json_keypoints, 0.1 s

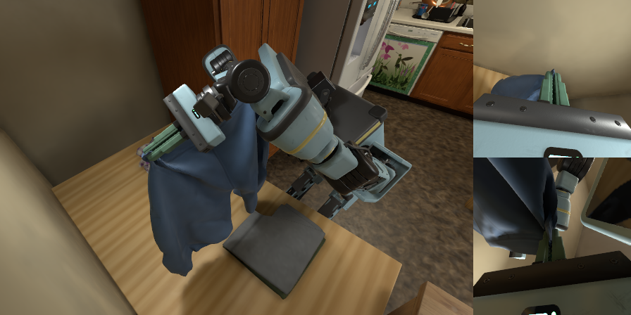R 439 25 1346, 13 99 3, -96 12 24, 3. L 718 150 1363, 88 -9 -47, 20 -82 53, 3. Base. Camera 733 499 1644, -34 -64 -69, -88 48 -2
{"right": {"points": [422.7, -94.0, 1342.6, 449.7, 23.4, 1343.8, 427.4, 26.3, 1349.2]}, "left": {"points": [612.7, 160.9, 1418.5, 720.7, 140.9, 1368.7, 716.1, 159.6, 1356.6]}, "base": [0.0, 0.0, 0.000]}

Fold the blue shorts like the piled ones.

{"right": {"points": [421.8, -96.9, 1342.7, 447.7, 20.6, 1344.6, 428.0, 23.1, 1349.3]}, "left": {"points": [613.5, 160.4, 1417.7, 721.5, 141.9, 1367.6, 717.4, 158.2, 1356.9]}, "base": [-5.2, 16.7, -0.022]}
